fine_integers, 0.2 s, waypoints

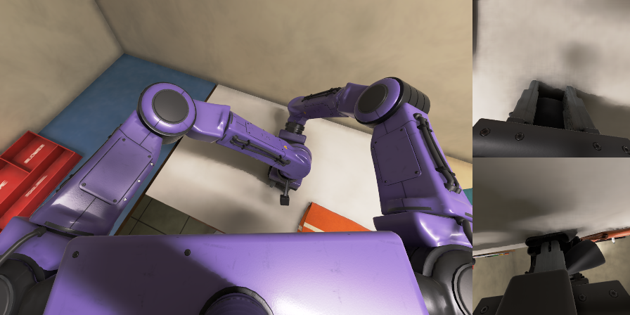R 401 -181 808, -80 28 -53, -33 -94 0, 2. L 322 -160 797, 0 0 -100, 42 91 0, 39. Base. Camera 112 -1 1461, 44 -1 -90, -2 -100 0
40143,-18076,80774,-25755,4370,14284,217,32234,-15983,79670,-6834,-30640,-35,3871,0,0,0

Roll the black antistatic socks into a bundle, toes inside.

40155,-18088,80758,-25755,4362,14291,1517,32234,-15965,79692,-6834,-30645,-30,3870,-6,1,-2
